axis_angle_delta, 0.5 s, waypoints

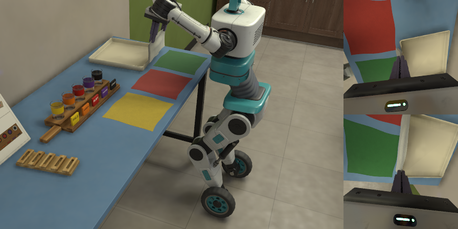R 494 -97 174, 20 2 -98, 97 11 20, 2. L 471 92 175, 20 2 -98, 97 11 20, 2. Base. Camera -395 1803 961, 33 -77 -55, -91 -42 4

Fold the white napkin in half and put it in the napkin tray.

right position: 8.4 -0.2 -0.1; rotation: 0.12 -0.98 0.17 10.8; gripper: 0.3
left position: 7.8 -0.3 -0.1; rotation: 0.14 -0.98 0.17 10.7; gripper: 0.4
base: 0.0 0.0 0.0
